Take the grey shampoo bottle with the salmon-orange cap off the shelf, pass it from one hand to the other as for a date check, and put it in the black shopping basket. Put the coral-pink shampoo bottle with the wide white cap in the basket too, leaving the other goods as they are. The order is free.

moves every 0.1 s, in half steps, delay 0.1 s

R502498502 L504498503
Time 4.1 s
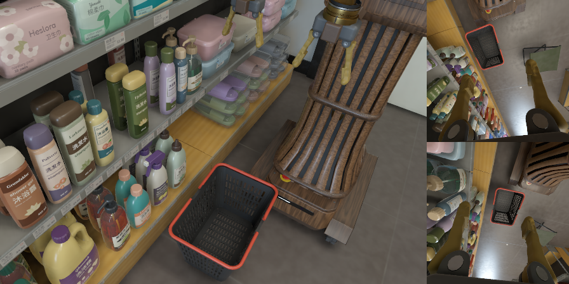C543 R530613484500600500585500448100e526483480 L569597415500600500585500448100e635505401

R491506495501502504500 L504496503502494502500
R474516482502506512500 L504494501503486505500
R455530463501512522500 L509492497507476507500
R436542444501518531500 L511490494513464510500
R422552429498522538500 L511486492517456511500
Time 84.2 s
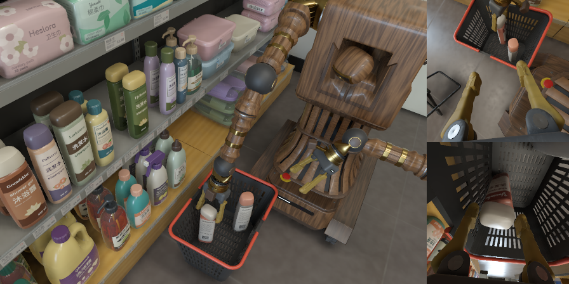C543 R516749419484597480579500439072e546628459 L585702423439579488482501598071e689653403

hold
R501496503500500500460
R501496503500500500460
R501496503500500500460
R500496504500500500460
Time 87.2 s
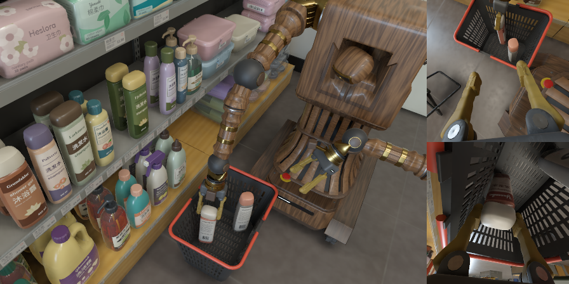C543 R516749418493597475596500472056e538628465 L585702423439579488482501598071e689653403

R502496504500482500500
R502496504500484500500
hold
hold
hold
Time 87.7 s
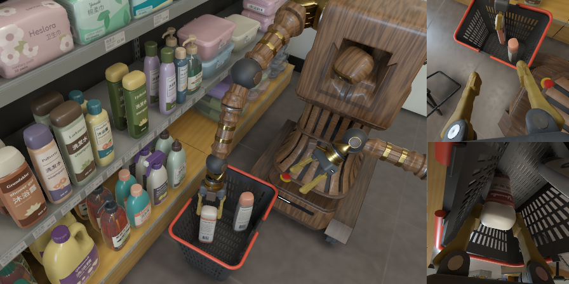C543 R516749418496597475599500484056e536629466 L585702423439579488482501598071e689653403

hold
hold
hold
R502498504
R502500504
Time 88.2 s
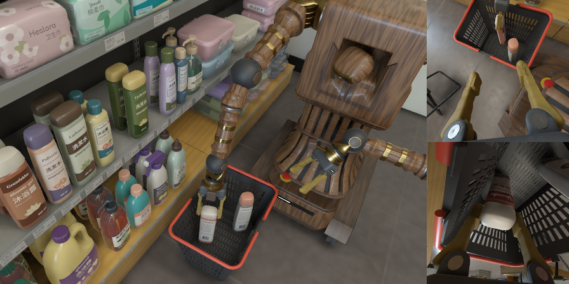C543 R516749418496597475599500484056e536629467 L585702423439579488482501598071e689653403

R502502504
hold
R502502504
R502504504
hold
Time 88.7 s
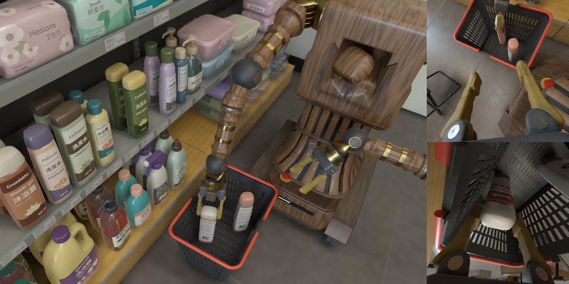C543 R516749418496597475599500484056e536629467 L585702423439578488482501598071e689653403

R503506506
R503508506
hold
R503510506
R503512506
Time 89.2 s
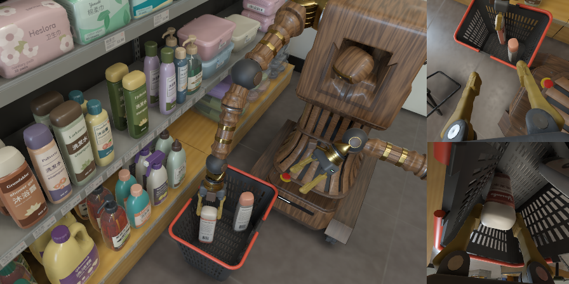C543 R516750418496597475599500484056e536629467 L585702423439578488482501598071e689653403

R503514506500498500500
hold
R503514506
R502498504500500500500
hold
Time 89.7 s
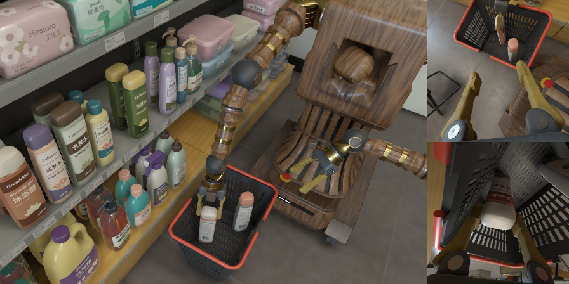C543 R516750418496597475599500485056e536630467 L585702423439578488482501598071e689653403

R502498504
hold
hold
hold
hold
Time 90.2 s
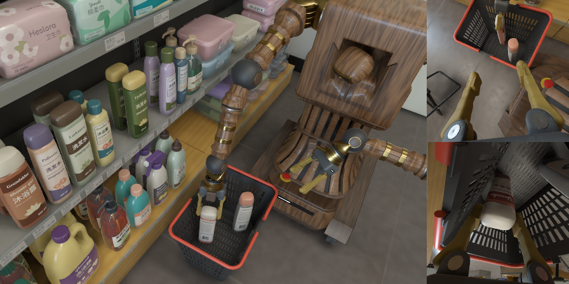C543 R516750418496597475599500484056e536629466 L585702423439579488482501598071e689653403

R504496505498500499500
R504494505
R502492504
R503490502
hold
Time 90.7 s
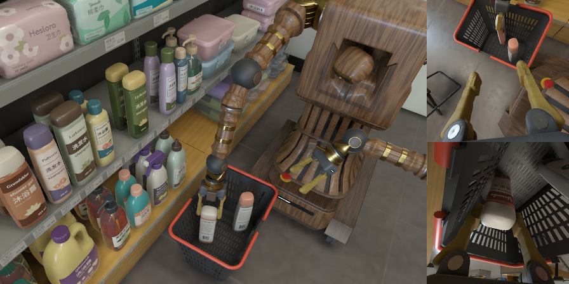C543 R516750419496597475599500484056e536629467 L585702423439579488482501598071e689653403

R501490503
hold
hold
hold
hold
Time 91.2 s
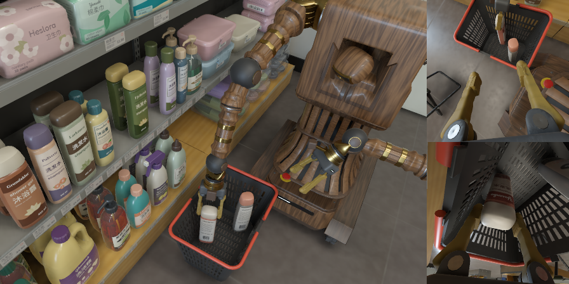C543 R516749418496597474599500484056e536628467 L585702423439579488482501598071e689653403

hold
R501496503
hold
R502498504
R502498504
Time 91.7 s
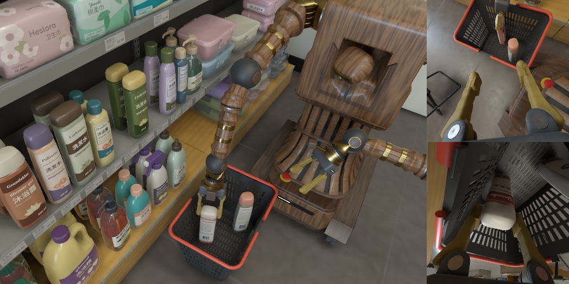C543 R516749418496597474599500484056e536629467 L585702423439579488482501598071e689653403

R502498504
hold
hold
hold
R502496504500500500518
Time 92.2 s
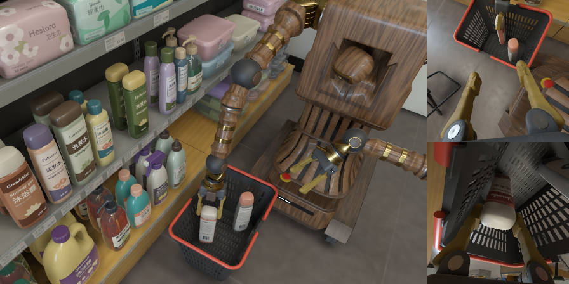C543 R516750418496597474599500484056e536629467 L585702423439579488482501598071e689653403

hold
hold
hold
hold
hold
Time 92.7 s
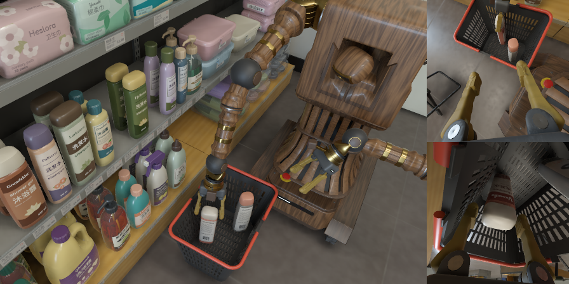C543 R516750418496597475599500484074e536629467 L585702423439579488482501598071e689653403

R501486503
R501470503
R501450503
R504438505
R508426509
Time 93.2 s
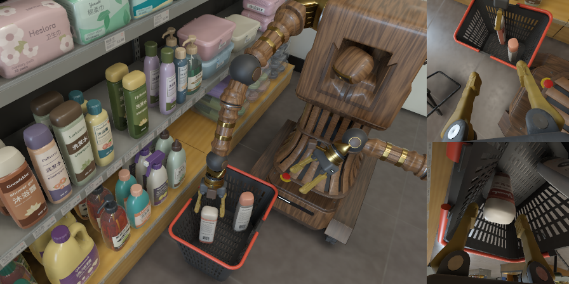C543 R516745418496597474599500484074e535625466 L585702423439579488482501598071e689653403

R514412512
R519398515
R524390518
R523396520
R522412517
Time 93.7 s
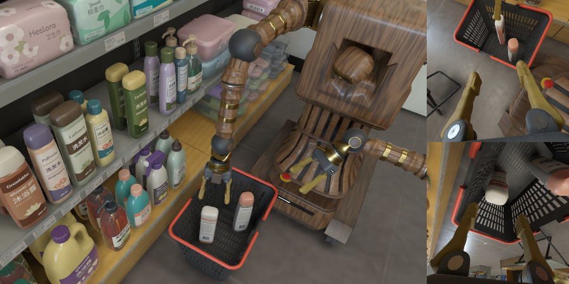C543 R519727421496596474599500484074e532604463 L585702423439579488482501598071e689653403

R515438513
R509464508
hold
hold
hold
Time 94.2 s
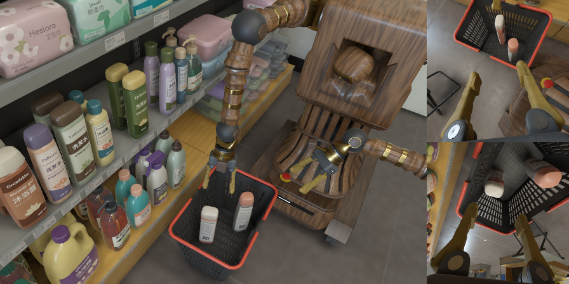C543 R521717422496597474599500484074e532591463 L585702423439579488482501598071e689653403

hold
hold
hold
hold
hold
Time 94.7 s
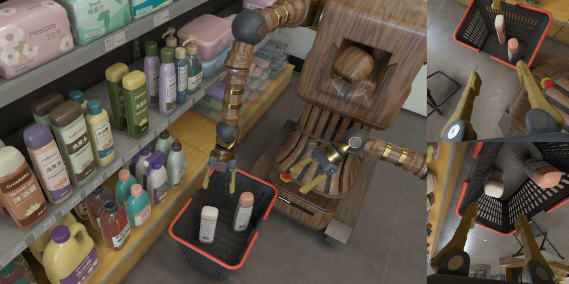C543 R521717422496597475599500484074e532591463 L585702423439579488482501598071e689653403

hold
hold
hold
R501498503
hold
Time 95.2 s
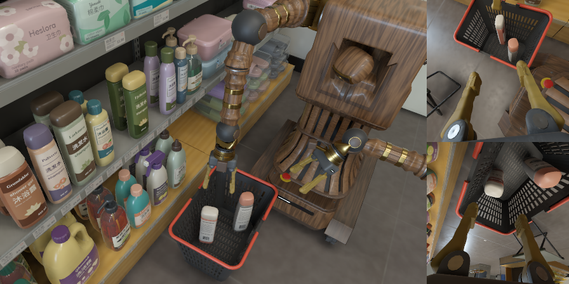C543 R521717422496597475599500484074e532591463 L585702423439579488482501598071e689653403

hold
hold
hold
hold
hold
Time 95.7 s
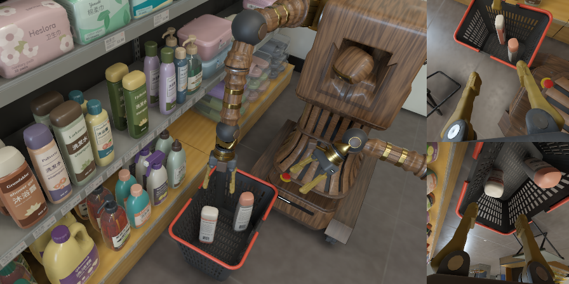C543 R521717422496597475599500484074e532591463 L585702423439579488482501598071e689653403

done
